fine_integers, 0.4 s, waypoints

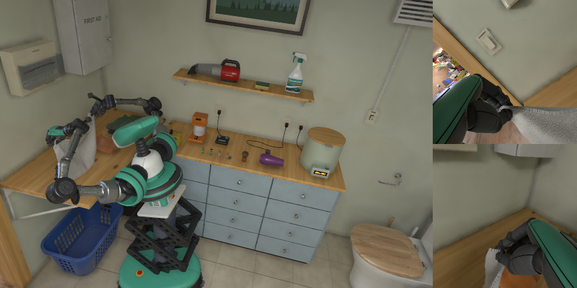R 524 -170 1175, 51 16 -85, 52 -84 16, 0, tips 20 48 123, 25 58 127, 4 48 123, -12 47 122, -28 49 109. L 503 159 1166, 38 2 -92, -92 -5 -38, 0, tips 16 -46 123, 22 -58 126, 4 -53 124, -13 -50 122, -27 -52 109. Base. Camera -555 1167 2011, 18 -83 -52, -96 -28 10
52374,-17003,117456,28803,8991,8718,0,2018,4759,12299,2545,5804,12748,449,4760,12330,-1249,4747,12162,-2785,4887,10898,50296,15920,116569,-20508,19480,-3876,0,1646,-4598,12277,2218,-5800,12600,380,-5307,12448,-1270,-4970,12187,-2740,-5167,10949,0,0,0

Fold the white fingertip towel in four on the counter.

58416,-16302,118456,28666,9242,8576,0,1821,6835,11271,1926,3628,11827,469,4452,12098,-1249,4742,12162,-2784,4882,10899,56338,16621,117569,-20435,19432,-3908,0,1801,-6557,11338,1992,-4260,11961,490,-4790,12196,-1271,-4966,12189,-2741,-5164,10950,4,50,-11
